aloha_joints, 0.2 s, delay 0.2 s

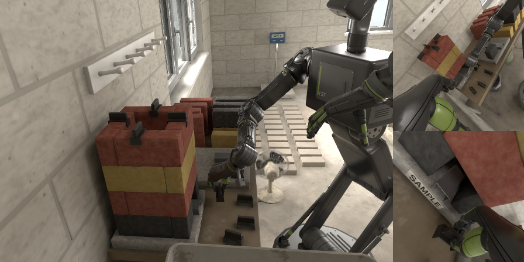R joints 53 7 -76 71 14 -101 80, 520 -84 83, -17 -29 -94, 88 -48 -1, 7, tips 15 36 124, 24 57 126, 6 59 125, -10 43 56, -22 41 51. L joints 92 84 -59 117 117 -82 -16, 355 301 457, 1 -1 -100, -57 82 -1, 96, tips 15 12 123, 21 -106 124, 4 -106 125, -13 -107 122, -28 -104 102. Torso joints 459. Base. Camera 882 799 813, -27 -86 -44, -94 34 -7
[1.597, 1.469, -1.033, 2.045, 2.046, -1.434, -0.279, 1.00, 0.015, 0.012, 0.123, 0.021, -0.106, 0.124, 0.004, -0.106, 0.125, -0.013, -0.107, 0.122, -0.028, -0.104, 0.102, 0.918, 0.121, -1.318, 1.237, 0.250, -1.767, 1.397, 0.07, 0.015, 0.036, 0.124, 0.024, 0.057, 0.126, 0.006, 0.059, 0.125, -0.010, 0.043, 0.056, -0.022, 0.041, 0.051, 0.459, 0.000, 0.000, 0.000]

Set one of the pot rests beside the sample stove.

[1.598, 1.468, -1.032, 2.045, 2.047, -1.436, -0.279, 1.00, 0.015, 0.012, 0.123, 0.021, -0.106, 0.124, 0.004, -0.106, 0.125, -0.013, -0.107, 0.122, -0.028, -0.104, 0.102, 0.918, 0.096, -1.322, 1.204, 0.247, -1.760, 1.404, 0.00, 0.016, 0.050, 0.119, 0.022, 0.049, 0.123, 0.006, 0.052, 0.122, -0.010, 0.043, 0.056, -0.021, 0.041, 0.052, 0.458, 0.000, 0.000, 0.000]
